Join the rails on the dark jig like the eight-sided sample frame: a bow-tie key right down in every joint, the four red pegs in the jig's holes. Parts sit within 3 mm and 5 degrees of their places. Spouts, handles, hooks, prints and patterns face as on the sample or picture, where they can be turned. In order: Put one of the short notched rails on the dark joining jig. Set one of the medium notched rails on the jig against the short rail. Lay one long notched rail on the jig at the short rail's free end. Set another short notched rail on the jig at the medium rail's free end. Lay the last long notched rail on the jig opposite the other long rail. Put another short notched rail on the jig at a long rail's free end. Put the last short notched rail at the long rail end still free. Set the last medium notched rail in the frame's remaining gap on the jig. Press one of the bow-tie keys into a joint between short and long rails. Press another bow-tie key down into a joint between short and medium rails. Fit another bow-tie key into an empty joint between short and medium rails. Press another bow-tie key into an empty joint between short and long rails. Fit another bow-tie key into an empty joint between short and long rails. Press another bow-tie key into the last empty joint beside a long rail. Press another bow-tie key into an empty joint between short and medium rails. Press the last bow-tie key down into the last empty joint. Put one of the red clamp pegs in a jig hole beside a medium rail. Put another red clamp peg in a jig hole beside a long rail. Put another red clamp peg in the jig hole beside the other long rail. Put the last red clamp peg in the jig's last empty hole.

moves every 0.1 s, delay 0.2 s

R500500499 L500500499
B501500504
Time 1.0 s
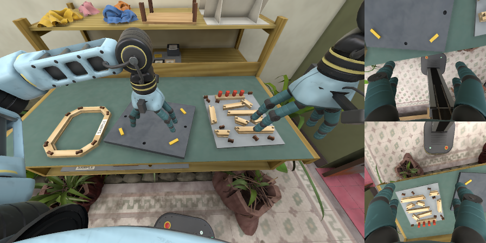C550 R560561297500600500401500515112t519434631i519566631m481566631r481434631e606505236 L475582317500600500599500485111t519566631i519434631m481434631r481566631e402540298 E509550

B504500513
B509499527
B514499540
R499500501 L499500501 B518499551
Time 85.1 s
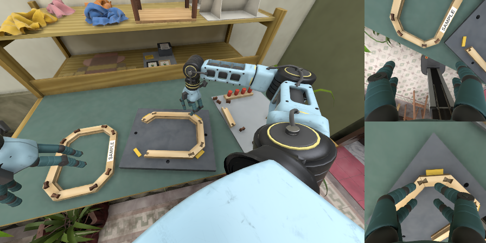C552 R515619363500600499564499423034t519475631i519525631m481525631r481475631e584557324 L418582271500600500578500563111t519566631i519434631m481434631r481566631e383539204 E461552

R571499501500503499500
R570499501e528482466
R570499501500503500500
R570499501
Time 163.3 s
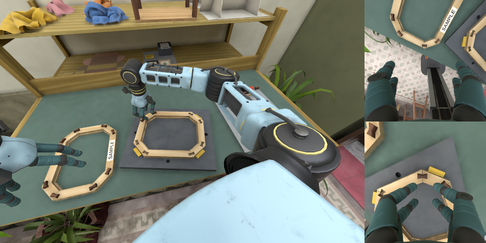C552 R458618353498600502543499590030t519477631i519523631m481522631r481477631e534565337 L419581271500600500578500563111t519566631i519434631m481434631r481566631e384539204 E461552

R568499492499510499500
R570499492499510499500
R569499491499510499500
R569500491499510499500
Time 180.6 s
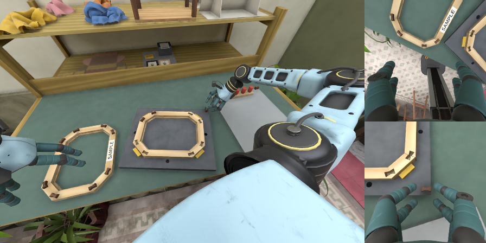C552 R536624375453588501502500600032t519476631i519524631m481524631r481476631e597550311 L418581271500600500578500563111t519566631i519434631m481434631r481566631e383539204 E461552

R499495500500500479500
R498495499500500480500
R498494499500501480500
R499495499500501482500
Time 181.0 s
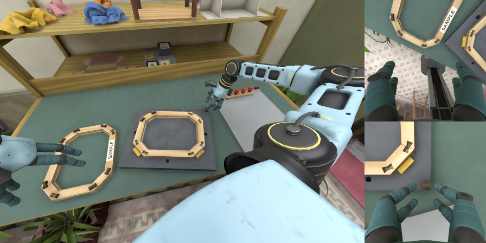C552 R537623375476597501502500600032t519476631i519524631m481524631r481476631e594552315 L418581271500600500578500563111t519566631i519434631m481434631r481566631e383539204 E461552

R499496499500500485500
R499497499500500490500
R500498499500500494500
hold
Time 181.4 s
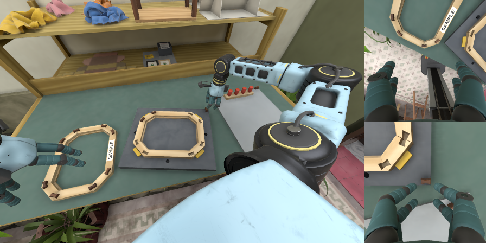C552 R537622375496600501502500600032t519476631i519524631m481524631r481476631e590553319 L418581271500600500578500563111t519566631i519434631m481434631r481566631e383539204 E461552

R500499498
R500499498500500499500
hold
hold
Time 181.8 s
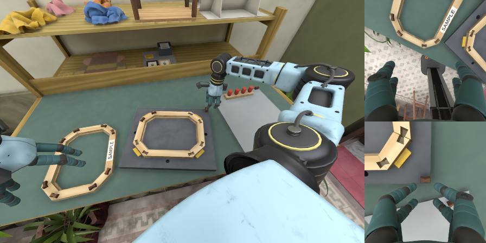C552 R537622375499600501503499600032t519476631i519524631m481524631r481476631e589554320 L418581271500600500578500563111t519566631i519434631m481434631r481566631e383539204 E461552

hold
R499509499
R499519499
R500525499
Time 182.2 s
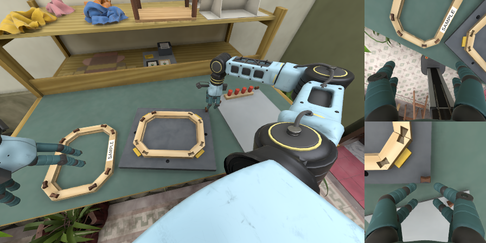C552 R537622375500600500503500600032t519476631i519524631m481524631r481476631e589554320 L418581271500600500578500563111t519566631i519434631m481434631r481566631e383539204 E461552

R500523499500500500500
R500515499
R500507499
hold
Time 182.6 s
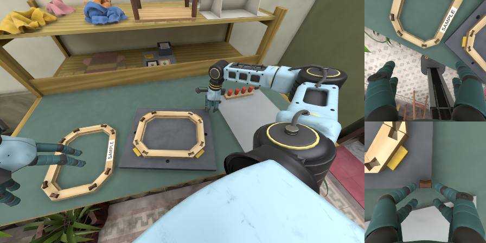C552 R537630375500600500503500600032t519476631i519524631m481524631r481476631e588556321 L418581271500600500578500563111t519566631i519434631m481434631r481566631e383539204 E461552

hold
hold
Rt500510500i500495500m500495500r500510500
hold
Rt500505500i500495500m500495500r500505500
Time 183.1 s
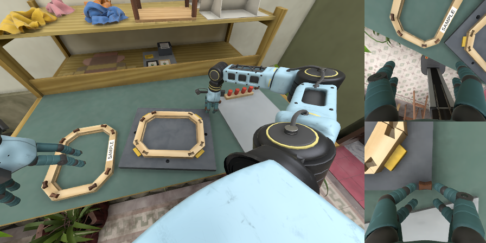C552 R537631375500600500502500600028t519478631i519523631m481523631r481478631e588556321 L418581271500600500578500563111t519566631i519434631m481434631r481566631e383539204 E461552

Rt500499500i500499500m500495500r500503500
Rm500495500
Rt500504499i500495498m500497499r500503499
Rt500510497i500486496m500490496r500511496
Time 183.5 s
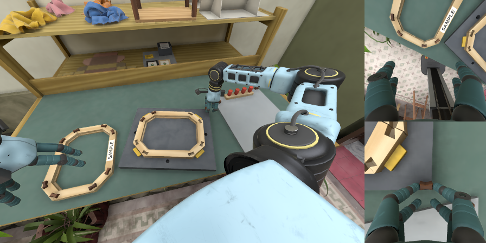C552 R537631375500600500503500600023t519482631i519521632m481517631r481485631e588556321 L418581271500600500578500563111t519566631i519434631m481434631r481566631e383539204 E461552

Rt500515494i500479492m500483492r500518492
Rt500516493i500476490m500482491r500519491
Ri500475490m500488494
R499495498t500515494r500511494
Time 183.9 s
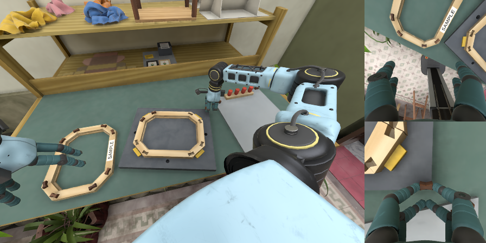C552 R537631375500600500503500600019t519485630i519520631m481507627r481495627e588556321 L418581271500600500578500563111t519566631i519434631m481434631r481566631e383539204 E461552

R497488497
R489476492500499500500
R478463485500497500500
R465460478500496500500
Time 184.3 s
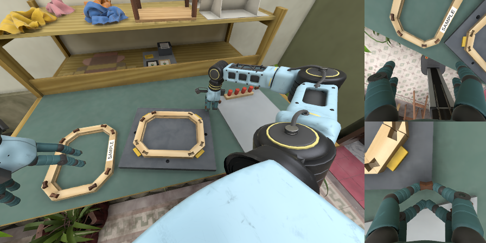C552 R536628375500600500502500600019t519485630i519520631m481507627r481496627e588555321 L418581271500600500578500563111t519566631i519434631m481434631r481566631e383539204 E461552

R455469472500494500500e488499511
R448482469500493500500e482501516
R446492467499493500500
R446497466499493500500
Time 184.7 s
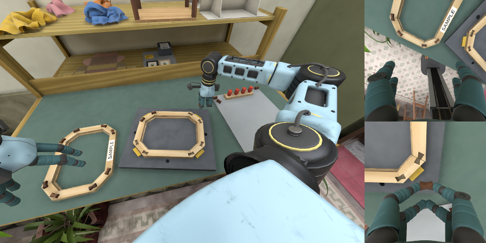C552 R522617366500600500496500600019t519485630i519520631m481507627r481496627e585555324 L418581271500600500578500563111t519566631i519434631m481434631r481566631e383539205 E461552

R447499466499493500500
R446499466500493501500
R446499466500493501500
R446499466500493501500
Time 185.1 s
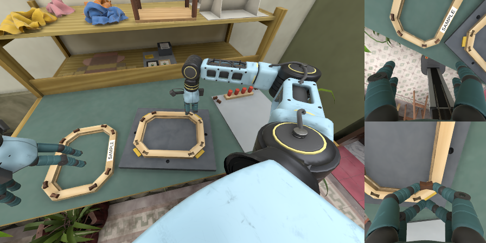C552 R503617355501600500487500599019t519485630i519520631m481507627r481496627e575557330 L418581271500600500578500563111t519566631i519434631m481434631r481566631e383539204 E461552

R446499466500493500500e455506517
R446499466500493500500
R446499466500493500500
R446499467500493501500
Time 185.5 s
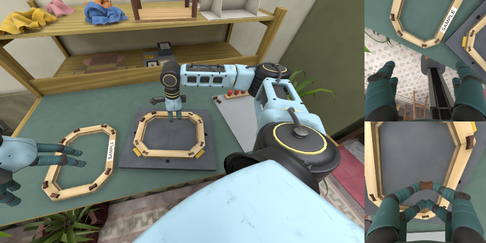C552 R484617344501600500479500598019t519485630i519520631m481507627r481496627e560560336 L418581271500600500578500563111t519566631i519434631m481434631r481566631e383539204 E461552

R446499467500493501500
R447501467500493501500
R449504468500493501500e447504498
R456511472500494501500
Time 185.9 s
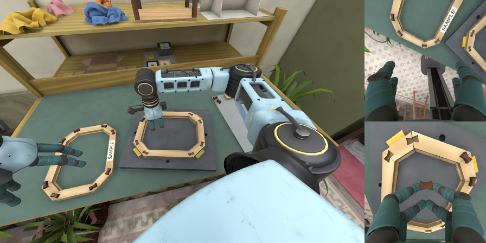C552 R466617332501600500471500596019t519485630i519520631m481507627r481496627e541563338 L418581271500600500578500563111t519566631i519434631m481434631r481566631e383539204 E461552

R465518477500495501500
R476520484
R487516491500498501500
R495510496
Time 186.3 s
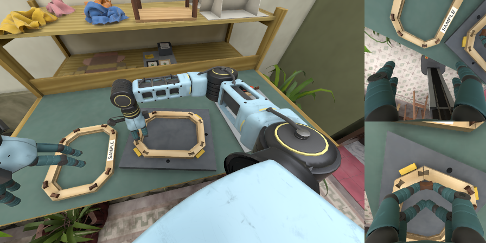C552 R452621324501600500465500594019t519485630i519520631m481507627r481496627e528565336 L418581271500600500578500563111t519566631i519434631m481434631r481566631e384539204 E461552

hold
hold
hold
hold
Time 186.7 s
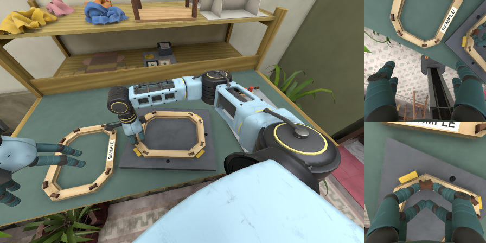C552 R451624323500600500464500593019t519485630i519520631m481507627r481496627e526566336 L418581271500600500578500563111t519566631i519434631m481434631r481566631e384539204 E461552

hold
hold
R502499500
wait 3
R503501498507497502500
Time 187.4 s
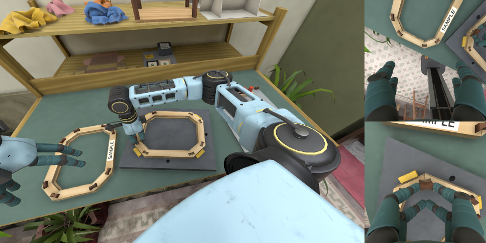C552 R451624323500600500464500593019t519485630i519520631m481507627r481496627e526566336 L418581271500600500578500563111t519566631i519434631m481434631r481566631e384539204 E461552

R504502497513494504500
R504502495518491506500
R504502495519491506500
R503503496513494504500
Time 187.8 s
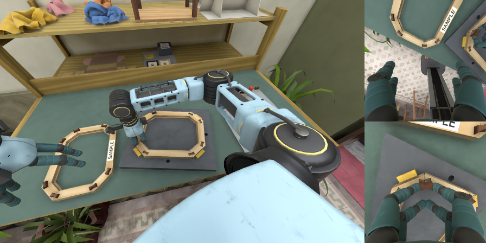C552 R452625323496599512459488591019t519485630i519520631m481507627r481496627e528566336 L418581271500600500578500563111t519566631i519434631m481434631r481566631e384539204 E461552

R502504498507497502500
R501504499
R501504499
R500503499
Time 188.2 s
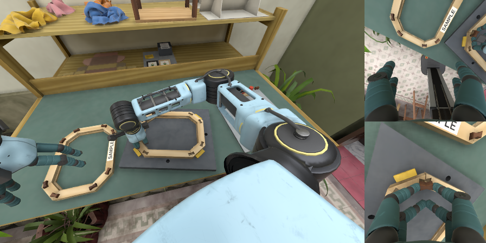C552 R452626323492597523455475586019t519485630i519520631m481507627r481496627e528566336 L418581271500600500578500563111t519566631i519434631m481434631r481566631e384539204 E461552

hold
R499501500
R499501500
R499501500t500514495i500474489
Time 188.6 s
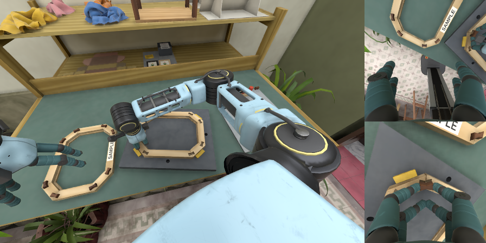C552 R452626323491597523455475586019t518485630i519520631m481507627r481496627e528566336 L418581271500600500578500563111t519566631i519434631m481434631r481566631e383539205 E461552

R500500500
R500496500
R501491501499500500500
R501483502493500498500
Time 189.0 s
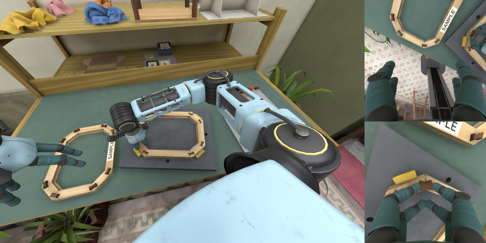C552 R451626323492597523455475586019t518485630i519520631m481507627r481496627e527566336 L418581271500600500578500563111t519566631i519434631m481434631r481566631e383539205 E461552

R501476503487500495500e499488502
R500471503482500493500
R499470503481500493500
R499473502486500495500
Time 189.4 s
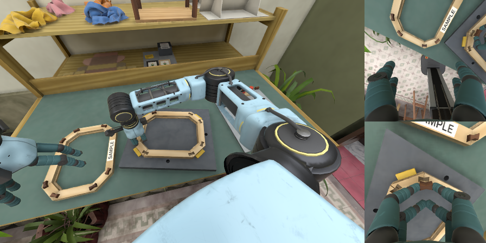C552 R451619323496599511454488588019t518484631i519519631m481507627r481496627e527563337 L418581271500600500578500563111t519566631i519434631m481434631r481566631e383539204 E461552

R500478501
R500489499
R501502499
R501522499
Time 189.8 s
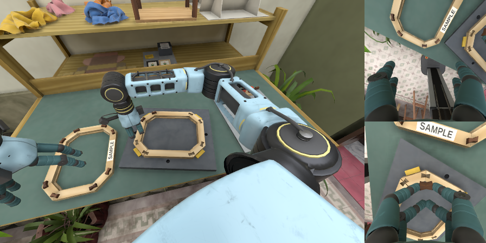C552 R451612324501600499454501589019t518484631i519519631m481507627r481496627e526561337 L418581271500600500578500563111t519566631i519434631m481434631r481566631e384539204 E461552

R501536500
R501535499
R501524499
hold
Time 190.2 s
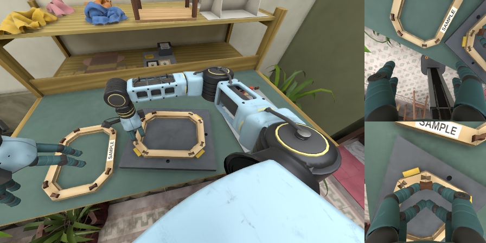C552 R451621324501600499454501589019t518484631i519519631m481507627r481496627e526565336 L418581271500600500578500563111t519566631i519434631m481434631r481566631e384539204 E461552

hold
hold
hold
R501502498502506502500
R501504496503512503500
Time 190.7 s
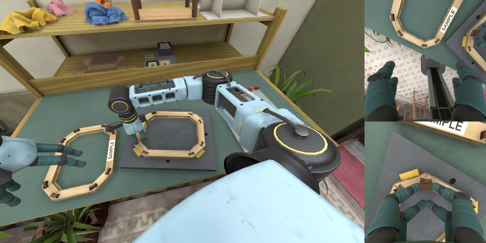C552 R451624324501600499454501589019t518484631i519519631m481507627r481496627e526566336 L418581271500600500578500563111t519566631i519434631m481434631r481566631e384539204 E461552

R501506496503511503500
R501506497
R501505499
R501504499
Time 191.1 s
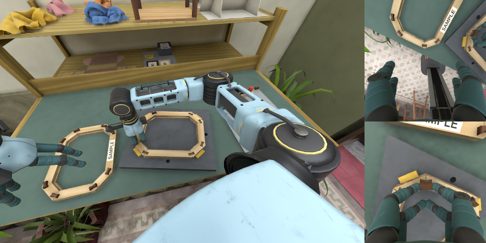C552 R451626323498600502464497593019t518484631i519519631m481507627r481496627e527567336 L418581271500600500578500563111t519566631i519434631m481434631r481566631e384539204 E461552

R501504499
R501505499
R501506499e499499500
R501507500
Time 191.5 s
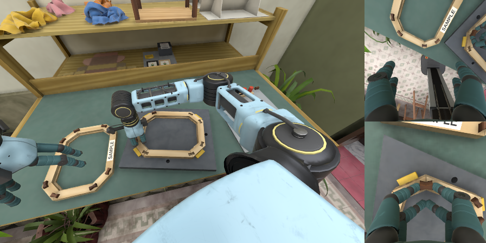C552 R451627323498600502464497593019t518484631i519519631m481507627r481496627e527568335 L418581271500600500578500563111t519566631i519434631m481434631r481566631e384539204 E461552

hold
hold
hold
R501502500t500507498i500487496m500494498r500506498
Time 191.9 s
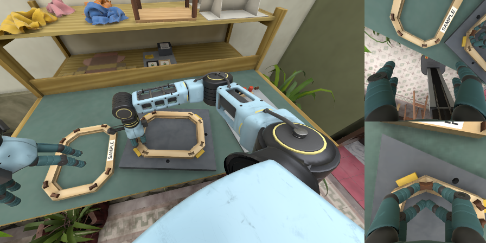C552 R451628323497600502464497593019t518485631i519520631m481507627r481496627e527567336 L418581271500600500578500563111t519566631i519434631m481434631r481566631e383539205 E461552

R501501500t500500501i500501500m500499500r500499500
R501499500t500498500i500502500m500502500r500498500
R501497499t500496500i500503500m500504500r500496500
R501490499t500495500i500503500m500504500r500497500
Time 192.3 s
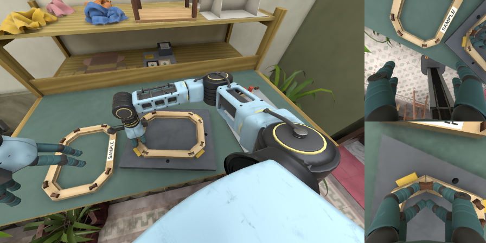C552 R451628323497600502464497593022t518484631i519522632m481508628r481494628e527567336 L418581271500600500578500563111t519566631i519434631m481434631r481566631e383539205 E461552

R501484499r500497500
R501485499i500499500m500506502r500492502
Rm500508502r500490502
Rm500508503r500490503
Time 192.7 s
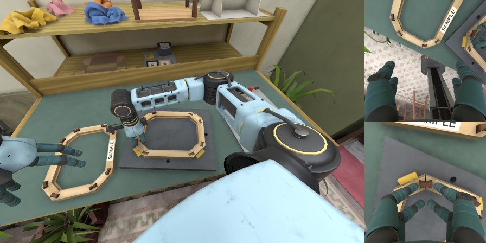C552 R451624323498600502464497593029t518479631i519524632m481512628r481489628e527566336 L418581271500600500578500563111t519566631i519434631m481434631r481566631e384539204 E461552

Rm500506502
Ri500499499r500496501
hold
R501499500t500505500i500494499m500496500r500504500
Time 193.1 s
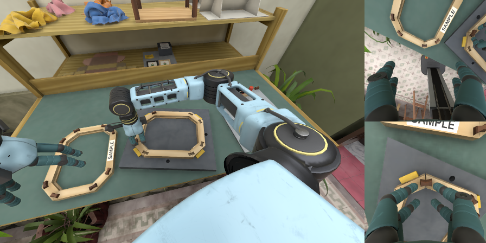C552 R451624323498600502464497593027t518479631i519522631m481520631r481480631e527566336 L418581271500600500578500563111t519566631i519434631m481434631r481566631e384539204 E461552

R500498502500501500500i500495500r500504500
R500498503t500505500m500496500r500504500
Rt500505500i500496500m500496500r500504500
R500499500499500500500t500505500i500496500m500496500r500504500
R500499500499499499500t500505500i500496500m500496500r500504500
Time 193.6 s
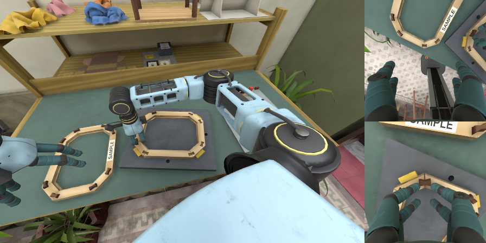C552 R451623323498600502465497594017t518484631i519517631m481516631r481483631e527565336 L418581271500600500578500563111t519566631i519434631m481434631r481566631e384539204 E461552

Rt500504500i500496500m500496500r500504500
Ri500496500m500496500r500504500
R501500499t500502499i500497499m500497499r500503499
R501500499499500499500t500506498i500492497m500492497r500508497
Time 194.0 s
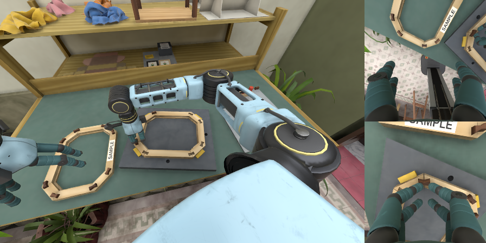C552 R450623324499600501464498593007t518490631i519513631m481512631r481488631e527565336 L418581271500600500578500563111t519566631i519434631m481434631r481566631e384539204 E461552

Rt500502500i500498500m500498500r500501500
Rt500504499i500494498m500495498r500505498
R501501500500499500500t500497501i500501502m500502502r500498502
R501503500
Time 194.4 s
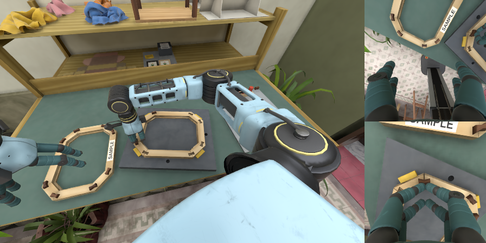C552 R451623324500600500464500593000t518493630i519508630m481507630r481492630e526565336 L418581271500600500578500563111t519566631i519434631m481434631r481566631e384539204 E461552

R501506499i500502501
R501507499500500500500
R501507499
R501508499
